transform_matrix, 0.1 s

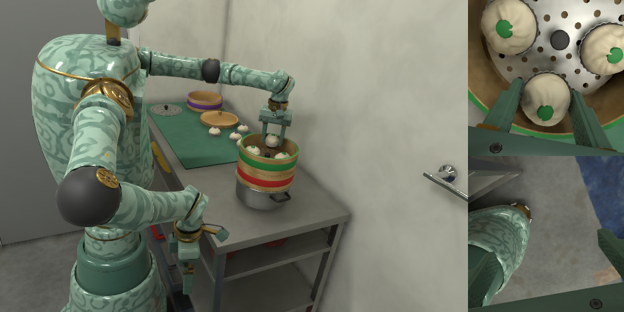R 239 -380 892, -1 0 -100, 1 -100 0, 110. L 566 38 1063, 1 0 -100, -90 43 -1, 50. Base. Camera 178 -1012 1579, 21 86 -47, 98 -18 10
right matrix: 1.000 0.008 -0.008 0.239 0.008 -1.000 -0.004 -0.380 -0.008 0.004 -1.000 0.892; gripper: 0.110
left matrix: -0.432 -0.902 0.011 0.566 -0.902 0.432 -0.005 0.038 -0.001 -0.012 -1.000 1.063; gripper: 0.050
base: 0.000 0.000 0.000

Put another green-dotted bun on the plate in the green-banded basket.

left matrix: -0.433 -0.901 0.015 0.566 -0.902 0.433 -0.007 0.038 0.000 -0.016 -1.000 1.038; gripper: 0.049
